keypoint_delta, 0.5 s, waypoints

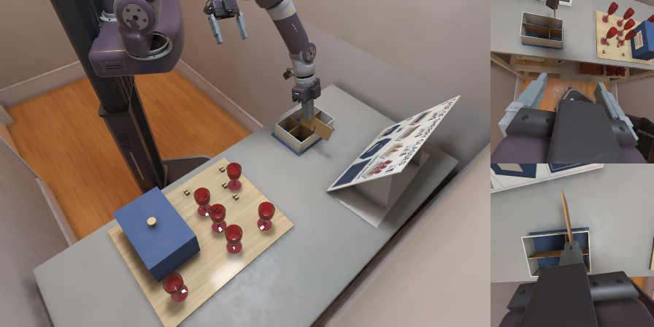R 230 692 752, 23 95 -23, -69 -1 -72, 2. L -42 544 997, 30 73 -61, -83 -11 -54, 94. Base. Camera 845, 1 79 61, 100 -1 0

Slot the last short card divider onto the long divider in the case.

R511518622505494483509495492 L500500501500500500500500500 B500500500
